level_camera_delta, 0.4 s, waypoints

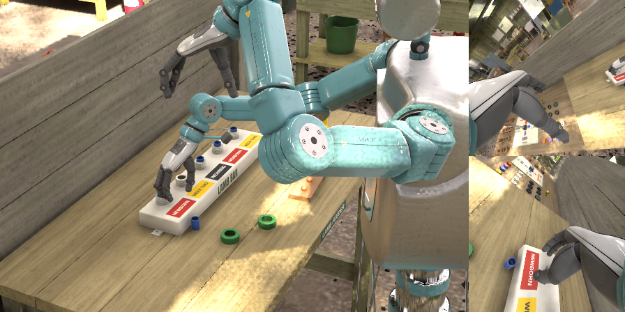R -165 991 1610, 0 100 0, -79 0 -62, 45, tips 15 17 124, 23 77 125, 7 77 125. L -74 557 1254, 0 100 0, 99 0 -16, 96, tips 15 12 123, 21 -106 124, 4 -106 125. Base. Camera 1087, -1 48 87, 100 2 0

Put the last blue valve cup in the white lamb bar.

R531516480500447499499t500500500i500500500m500500500 L500500500
